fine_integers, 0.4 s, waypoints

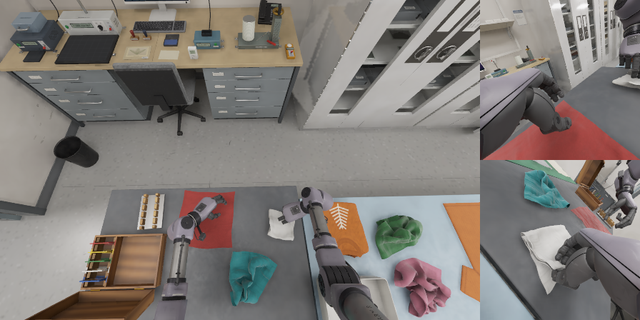R 327 -246 816, 0 1 -100, -30 95 1, 21, tips 15 33 123, 22 68 125, 5 68 124, -11 40 59, -27 38 53. L 374 82 890, 8 -47 -88, -86 42 -30, 43, tips 15 -18 124, 23 -76 125, 5 -76 125, -11 -40 66, -27 -37 59. Base. Camera 220 -2 1777, 41 -1 -91, -3 -100 0
32691,-24567,81585,-4766,31048,207,2066,1536,3256,12305,2241,6846,12461,500,6800,12393,-1146,4010,5890,-2734,3846,5348,37371,8215,88972,14569,-24965,6846,4297,1473,-1815,12430,2314,-7618,12494,500,-7606,12517,-1129,-3987,6564,-2699,-3731,5908,0,0,0

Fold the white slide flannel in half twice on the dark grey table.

32702,-24564,82105,-4760,31046,186,2340,1531,2929,12412,2252,6832,12471,500,6806,12430,-1153,4104,6229,-2738,3865,5528,37372,8223,88969,14560,-24943,6861,4305,1480,-1823,12431,2357,-7620,12493,500,-7613,12513,-1160,-3951,6520,-2726,-3725,5917,-3,-9,0
